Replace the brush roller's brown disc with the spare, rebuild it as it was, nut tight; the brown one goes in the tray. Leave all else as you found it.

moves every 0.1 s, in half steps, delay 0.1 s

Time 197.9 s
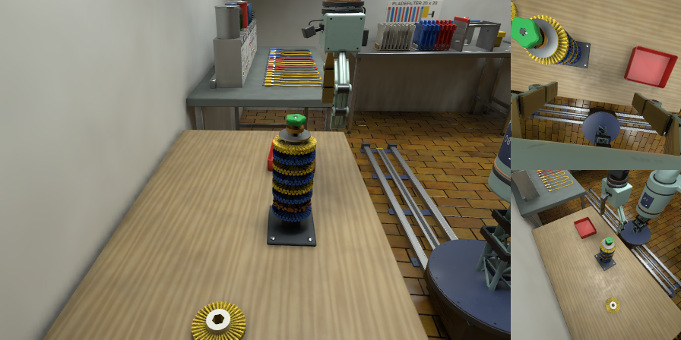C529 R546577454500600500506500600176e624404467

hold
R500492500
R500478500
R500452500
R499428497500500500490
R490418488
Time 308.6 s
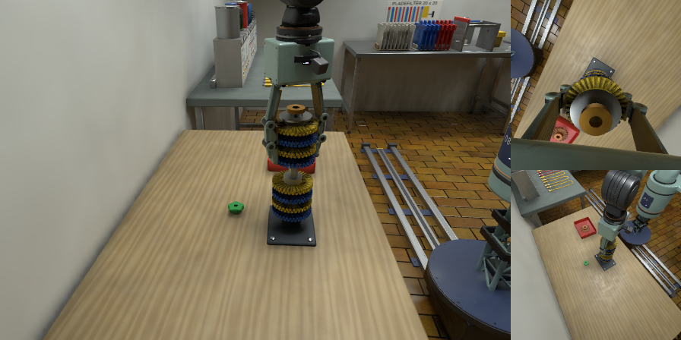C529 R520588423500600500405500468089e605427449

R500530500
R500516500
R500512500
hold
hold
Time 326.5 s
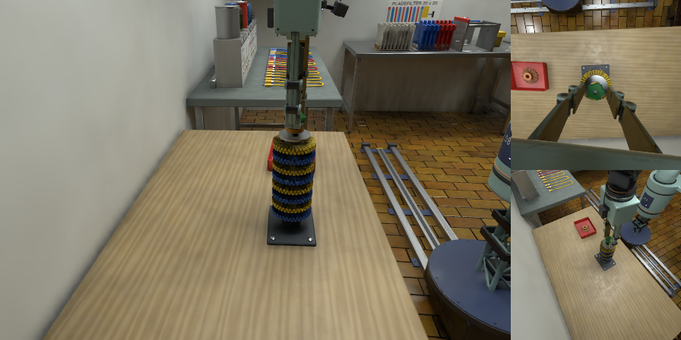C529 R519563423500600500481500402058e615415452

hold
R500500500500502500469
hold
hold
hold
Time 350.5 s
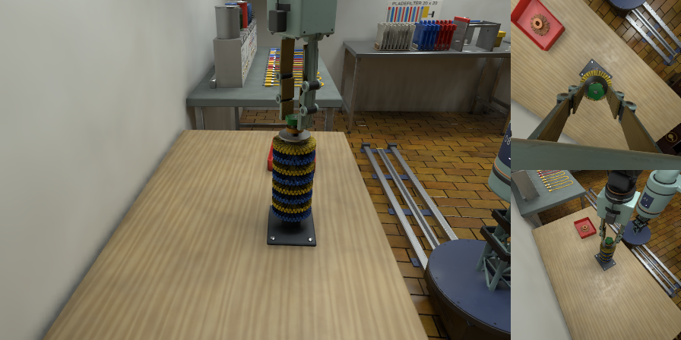C529 R519564423500600500548500412058e615416452

R500500500500442500500
R500500500500422500500
R500500500500418500500
R500500500500418500500
R500500500500420500500
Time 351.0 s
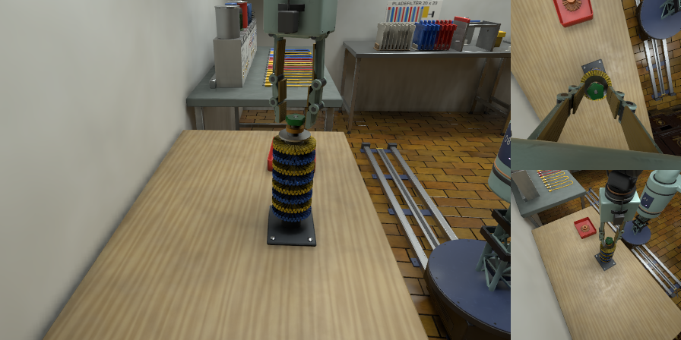C529 R519564423500600500589500455058e615416452

R500500500500420500500
R500500500500420500500
R500500500500420500500
R500500500500420500500
R500500500500418500500
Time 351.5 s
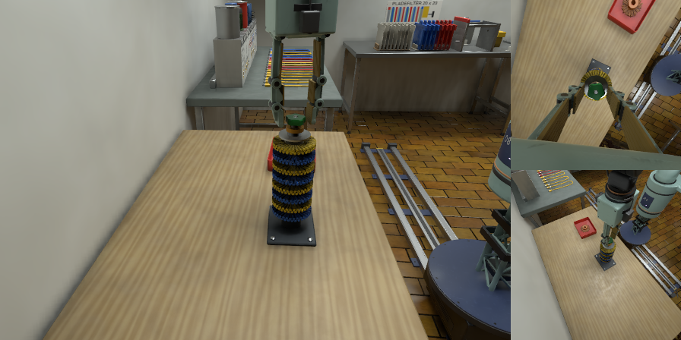C529 R520564423500600500596500530058e615416452

R500500500500418500500
R500500500502420501500
R500500500502420501500
R500500500500420500500
R500500500500420500500
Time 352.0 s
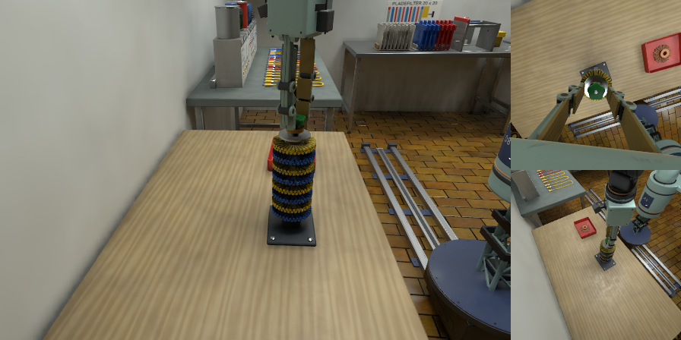C529 R520564423500600500547500588058e615416451

R500500500500420500500
R500500500500420500500
R499500502500418500500
R500500500500418500500
R500500500500420500500
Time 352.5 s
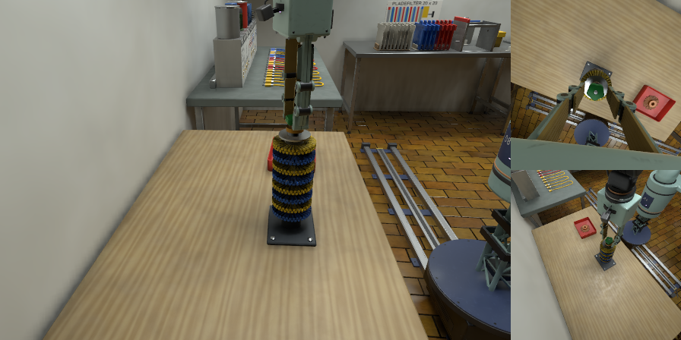C529 R520564423500600500472500596058e615416452

R500500500500420500500
R500500500502420501500
R500500500502420501500
R501500498500434500500
R500500500500468500500
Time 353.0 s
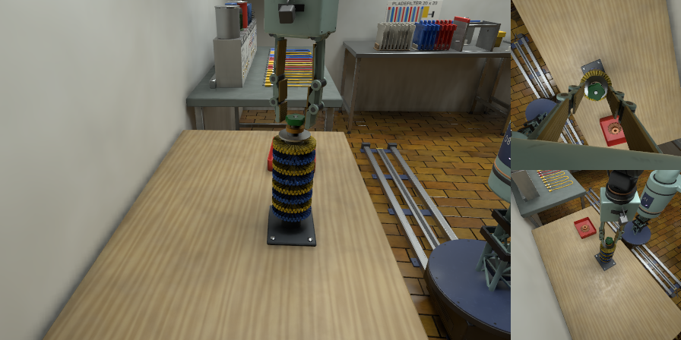C529 R520564423500600500413499550058e615416452

R500500500500492500500
hold
R500500500500502500469
hold
hold
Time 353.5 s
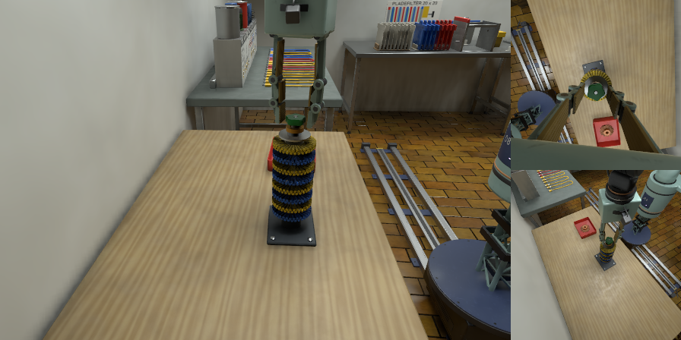C529 R520564423500600500410500543055e615416452

hold
hold
hold
R500500500500516500500
R500500500500548500500
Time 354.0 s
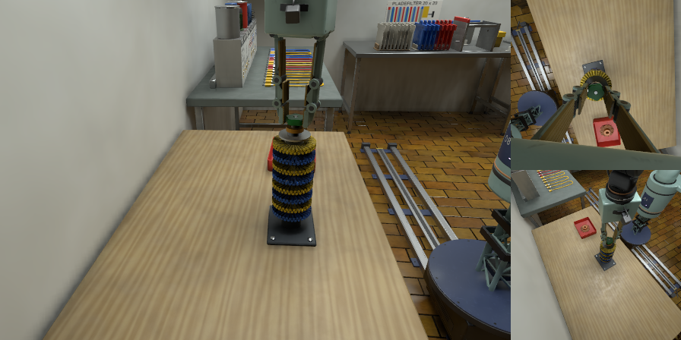C529 R520564423499600500412499547041e615416452

R500500500500572500500
R500500500500580500500
R500500500500580500500
R500500500500580500500
R500500500500582500500
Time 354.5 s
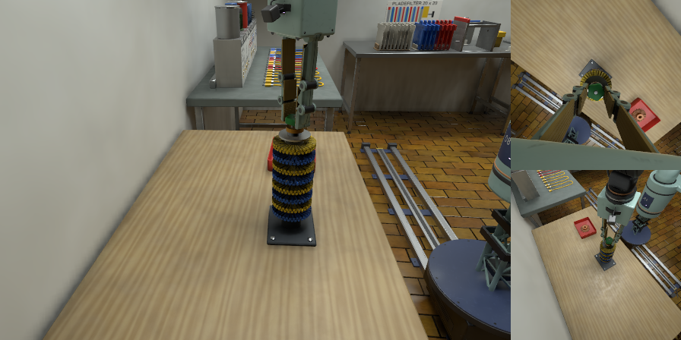C529 R519564423500600501466499594041e615416451

R500500500498582499500
R500500500498580499500
R500500500500580500500
R500500500499580502500
R500500500499582502500
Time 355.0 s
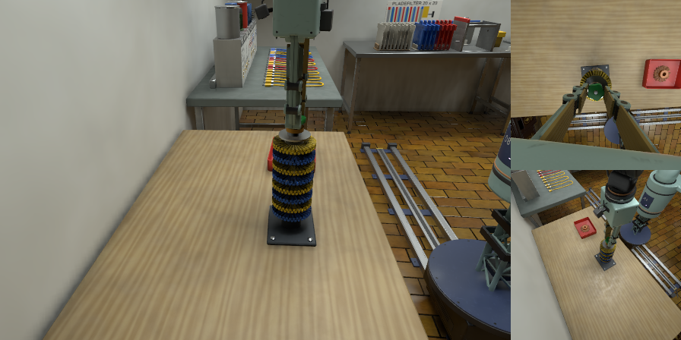C529 R519564423500600501535499594041e615416451

R500500500499582502500
R500500500499580502500
R501500498499572502500
R501500498499564502500
R501500498499560502500
